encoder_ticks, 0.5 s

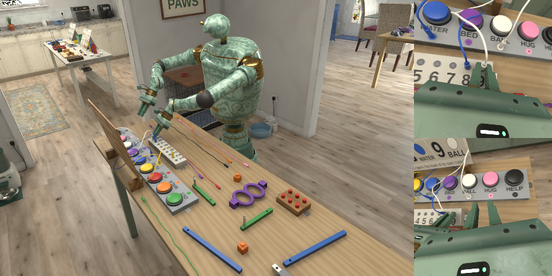R joints 76 51 -82 116 55 -75 85, 565 -191 154, 69 13 -71, 18 -98 0, 21. L joints 83 2 -109 83 53 -84 122, 559 -54 62, 70 -5 -71, -9 -100 -1, 11. Torso joints 322. Base. Camera 1063 1287 836, -47 -73 -50, -82 57 -6
2910,2626,1111,3365,2678,1196,3018,21,2993,2067,813,2997,2652,1097,3440,11,322,0,0,2048

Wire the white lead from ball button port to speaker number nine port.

2910,2625,1111,3364,2679,1197,3017,21,2982,2065,810,2986,2642,1108,3436,0,322,0,0,2048
